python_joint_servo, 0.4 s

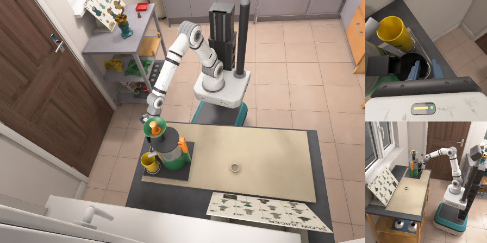R joints 15 18 106 10 19 -9, 661 -150 107, 59 -10 -80, -23 -97 -5, 30. Torso joints 331. Camera 1062 407 1153, -44 -34 -83, -39 91 -16
arm.servo_j([0.266, 0.322, 1.858, 0.175, 0.332, -0.159])
arm.gripper.move(0.030)
torso.move(0.331)

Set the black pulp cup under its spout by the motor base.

arm.servo_j([0.270, 0.232, 1.867, 0.147, 0.413, -0.132])
